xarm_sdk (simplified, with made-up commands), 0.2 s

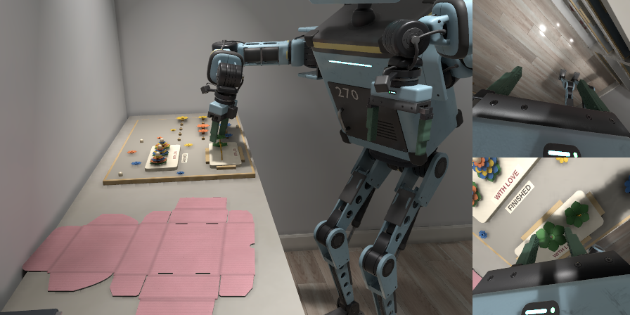R 496 -251 85, 11 -21 -97, -86 -52 1, 51. L 450 394 214, 0 0 -100, 0 -100 0, 110. Base. Camera 1199 937 491, -51 -79 -33, -83 55 -2
right.set_servo_cartesian([495.7, -251.0, 84.8, 179.3, -13.9, -58.7])
right.set_gripper_position(397)
left.set_servo_cartesian([449.9, 394.3, 214.2, -180.0, 0.0, 0.0])
left.set_gripper_position(850)
base.move(0.0, 0.0, 0.0)

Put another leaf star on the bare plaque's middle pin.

right.set_servo_cartesian([491.0, -243.3, 75.9, 179.3, -13.8, -58.7])
right.set_gripper_position(353)
base.move(-0.1, -0.1, 0.0)
